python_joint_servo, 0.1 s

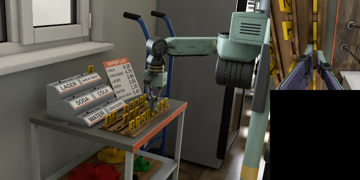R joints 78 93 -88 134 -86 89 -44, 564 -67 54, 0 0 -100, -99 -17 0, 5. Torso joints 621. Base. Camera -98 968 485, 57 -77 -28, -80 -60 5
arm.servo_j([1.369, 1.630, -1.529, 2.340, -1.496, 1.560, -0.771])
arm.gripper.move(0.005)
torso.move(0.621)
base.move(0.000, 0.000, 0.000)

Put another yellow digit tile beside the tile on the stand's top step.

arm.servo_j([1.369, 1.658, -1.467, 2.329, -1.434, 1.586, -0.776])
arm.gripper.move(0.000)
